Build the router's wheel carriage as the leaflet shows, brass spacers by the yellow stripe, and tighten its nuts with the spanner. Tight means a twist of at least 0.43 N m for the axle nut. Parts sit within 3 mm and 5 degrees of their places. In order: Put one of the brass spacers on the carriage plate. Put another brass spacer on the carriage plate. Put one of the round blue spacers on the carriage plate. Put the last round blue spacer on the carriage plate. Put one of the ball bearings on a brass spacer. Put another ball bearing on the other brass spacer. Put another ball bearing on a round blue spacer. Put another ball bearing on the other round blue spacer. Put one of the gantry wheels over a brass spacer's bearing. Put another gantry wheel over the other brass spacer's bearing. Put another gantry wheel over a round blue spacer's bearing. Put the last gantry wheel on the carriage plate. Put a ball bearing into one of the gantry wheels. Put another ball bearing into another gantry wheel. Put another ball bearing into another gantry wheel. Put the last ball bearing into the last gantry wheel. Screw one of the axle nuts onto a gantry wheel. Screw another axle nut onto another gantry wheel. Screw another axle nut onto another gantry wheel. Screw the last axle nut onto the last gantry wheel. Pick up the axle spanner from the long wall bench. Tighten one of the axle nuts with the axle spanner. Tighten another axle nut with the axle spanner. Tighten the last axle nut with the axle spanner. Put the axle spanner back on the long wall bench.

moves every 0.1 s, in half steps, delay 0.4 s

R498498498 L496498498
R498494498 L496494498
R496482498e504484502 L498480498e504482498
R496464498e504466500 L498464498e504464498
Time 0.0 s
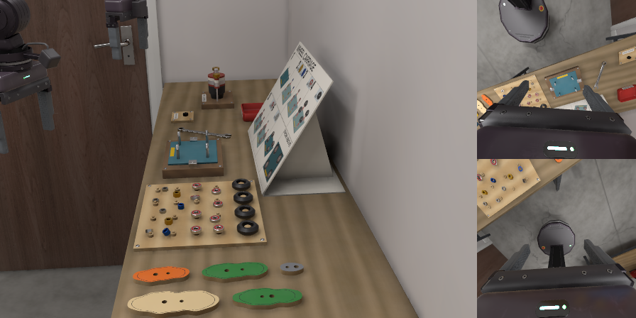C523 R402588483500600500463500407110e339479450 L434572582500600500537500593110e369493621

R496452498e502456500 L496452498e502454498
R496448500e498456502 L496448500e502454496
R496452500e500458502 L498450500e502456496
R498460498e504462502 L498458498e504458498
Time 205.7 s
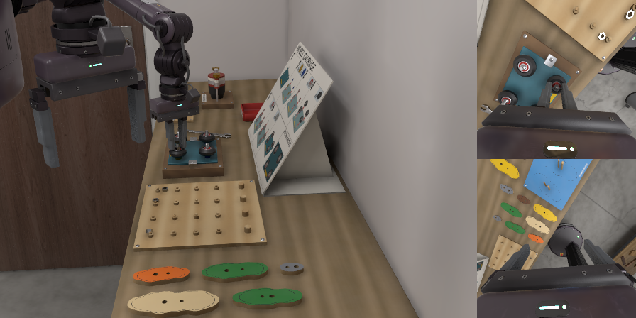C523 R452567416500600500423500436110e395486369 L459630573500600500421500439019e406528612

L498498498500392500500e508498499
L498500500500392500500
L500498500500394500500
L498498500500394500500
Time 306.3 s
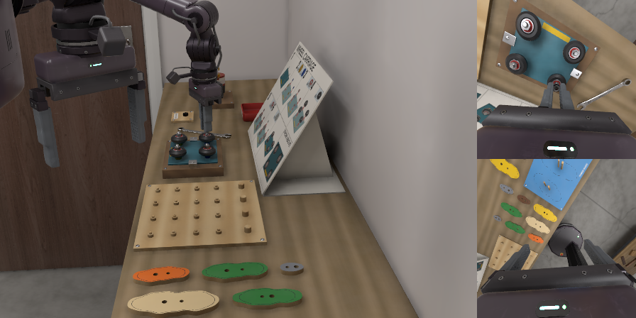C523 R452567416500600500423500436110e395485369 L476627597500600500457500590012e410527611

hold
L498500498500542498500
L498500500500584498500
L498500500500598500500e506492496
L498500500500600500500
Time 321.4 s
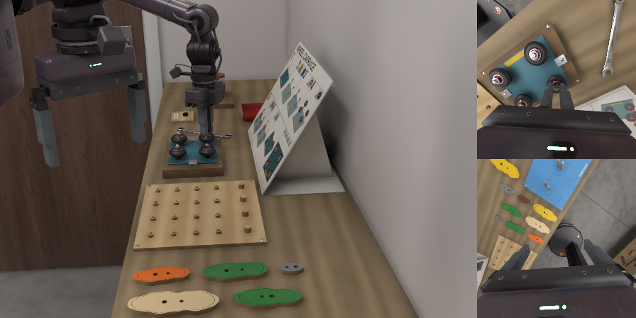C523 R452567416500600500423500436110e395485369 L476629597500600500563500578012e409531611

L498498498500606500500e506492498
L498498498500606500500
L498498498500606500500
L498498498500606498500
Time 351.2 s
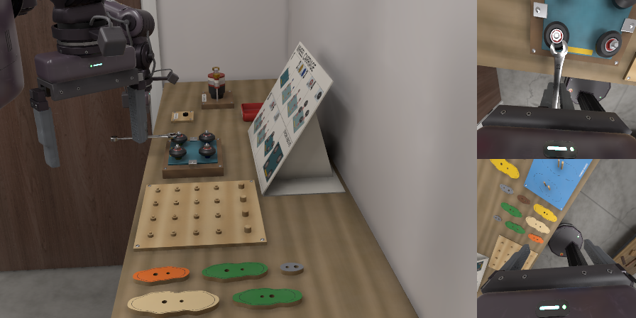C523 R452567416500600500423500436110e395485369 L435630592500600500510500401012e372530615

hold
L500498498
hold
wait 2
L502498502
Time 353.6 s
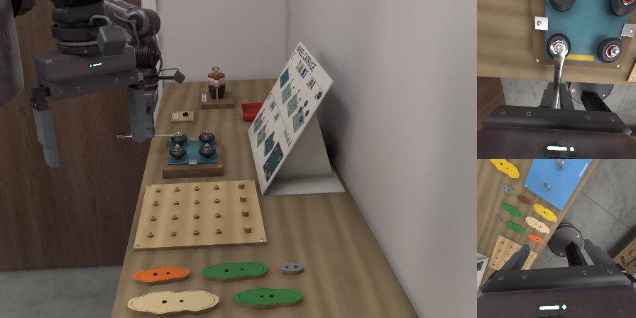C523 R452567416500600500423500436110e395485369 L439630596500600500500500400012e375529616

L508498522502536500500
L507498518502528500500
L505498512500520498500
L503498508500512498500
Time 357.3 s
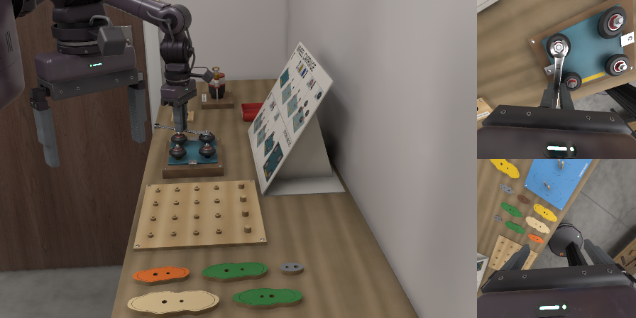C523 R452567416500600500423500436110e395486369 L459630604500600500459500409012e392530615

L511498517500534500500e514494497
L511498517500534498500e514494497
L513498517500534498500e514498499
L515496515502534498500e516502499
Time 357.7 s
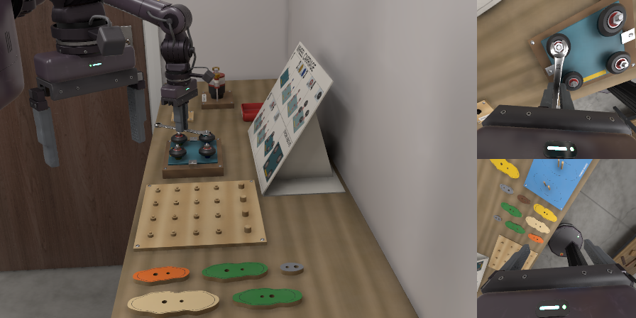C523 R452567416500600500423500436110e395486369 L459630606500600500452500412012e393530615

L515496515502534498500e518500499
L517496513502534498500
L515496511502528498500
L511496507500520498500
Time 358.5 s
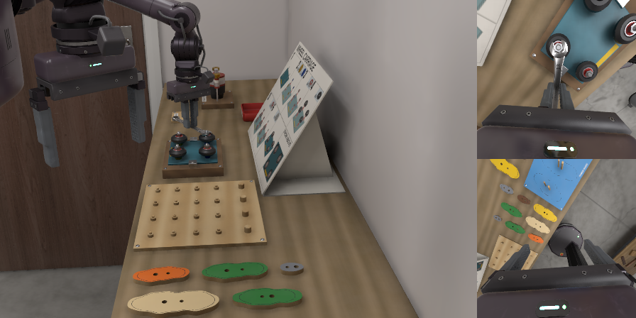C523 R452567416500600500423500436110e395485369 L464630612499600500419499442012e398529614

L500496498502496498500
L494496496502488498500
L484492501500490498500
L479486512
L485478517500494500500
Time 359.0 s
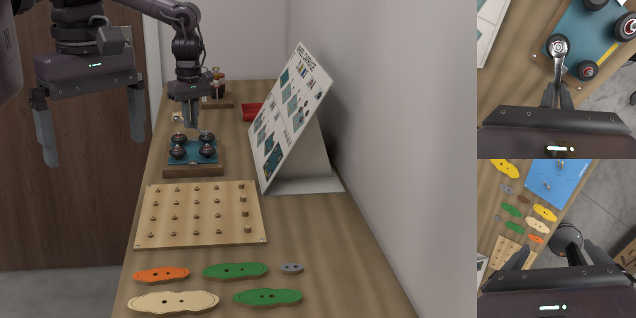C523 R452567416500600500423500436110e395485369 L464630612499600499418499442012e398529614

L502472522502488500500
L519478545500476500500
L533490566500462500500
L537504578500456500500
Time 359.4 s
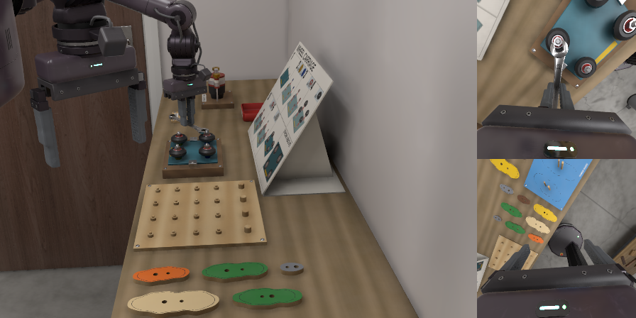C523 R452567416500600500423500436110e395485369 L462628613500600499421500438012e394529615

Re502500502 L535520574502456500500e565504483
L524540554502460500500
L514556533502468498500
L501564514502482500500
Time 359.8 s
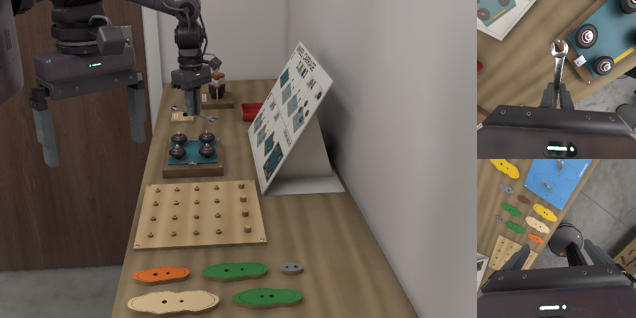C523 R452567416500600500423500436110e395485369 L467625625500600499437500422012e398529615

L498556500
L498538496
L498520498
L498510498
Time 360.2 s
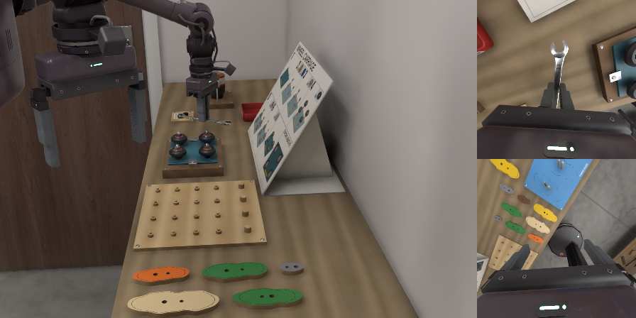C523 R452567416500600500423500436110e395485369 L472635636500600500460500408012e409531611

L496504498
L496500498
hold
hold
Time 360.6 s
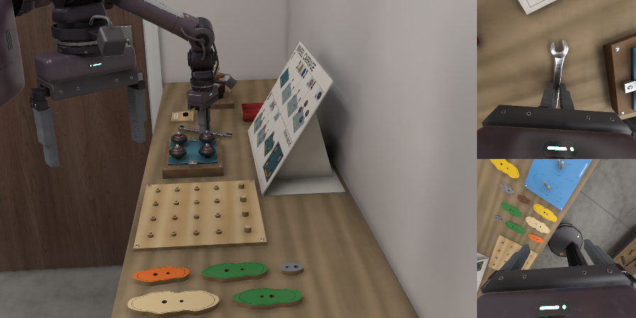C523 R452567416500600500423500436110e395485369 L472643636500600500461500408012e413535609

L498498498
hold
hold
L496498496
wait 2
L498498498500500500512
hold
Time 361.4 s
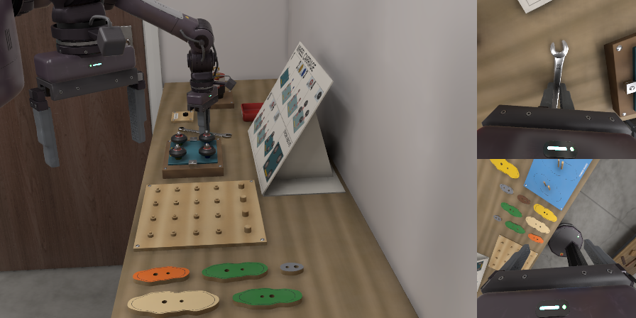C523 R452567416500600500423500436110e395485369 L472644636500600500461500408012e414535609

hold
hold
hold
hold
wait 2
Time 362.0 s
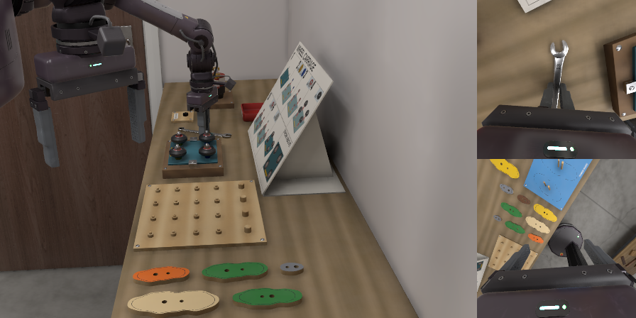C523 R452567416500600500423500436110e395485369 L472644636500600500461500408019e413535609

L498474498
L498450498
L496426498
L496412498500498500536
L498404496
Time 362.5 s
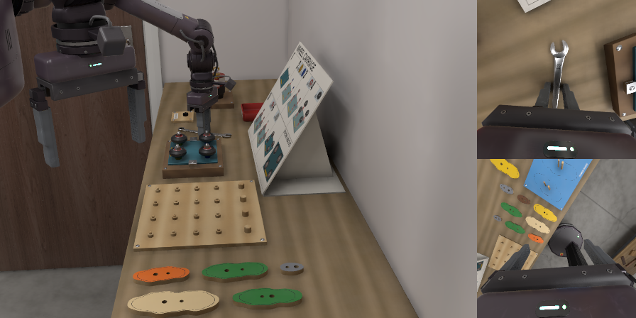C523 R452567416500600500423500436110e395485369 L472644636500600500461500408024e413535609

L498408496
L498418498
L498430498
L498446498
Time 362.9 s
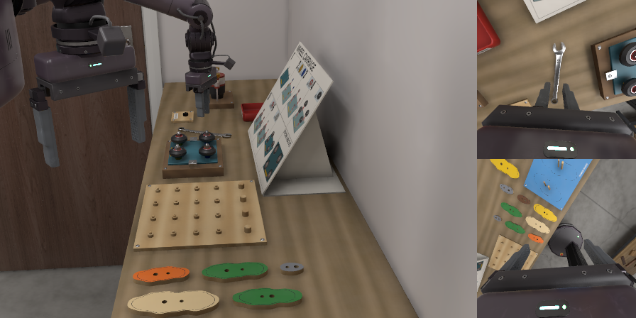C523 R452567416500600500423500436110e395485369 L472627636501600500462500408025e408530612

L498462498
L496478498
hold
hold
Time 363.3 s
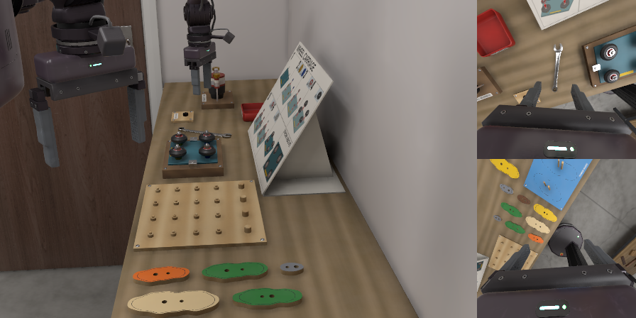C523 R452567416500600500423500436110e395485369 L472610636501600500462500408060e404527613

hold
hold
hold
hold
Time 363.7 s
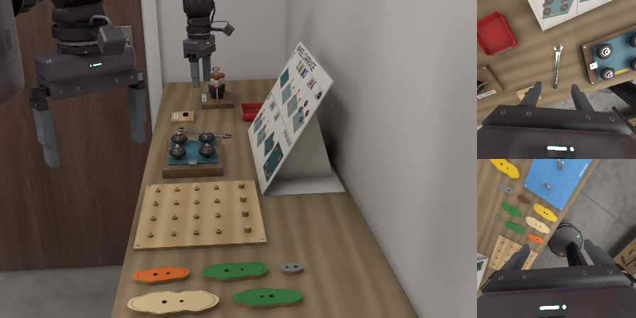C523 R452567416500600500423500436110e395485369 L472606636500600500462500408060e403526613

hold
hold
hold
hold
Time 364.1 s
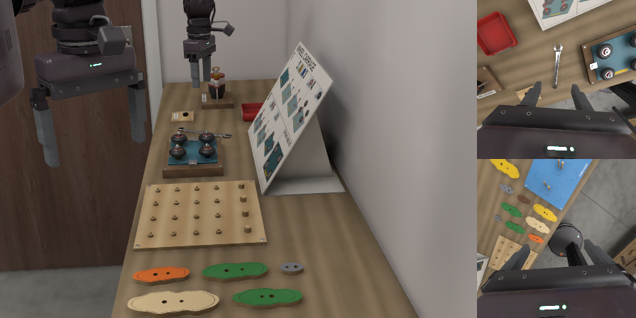C523 R452567416500600500423500436110e395485369 L472606636500600500462500408060e403526613

hold
hold
hold
hold
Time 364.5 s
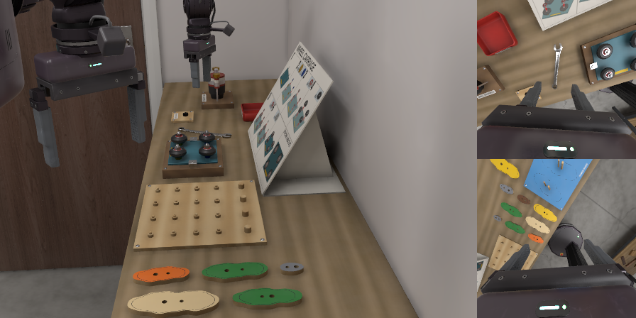C523 R452567416500600500423500436110e395485369 L472606636500600500462500408060e403526613

done
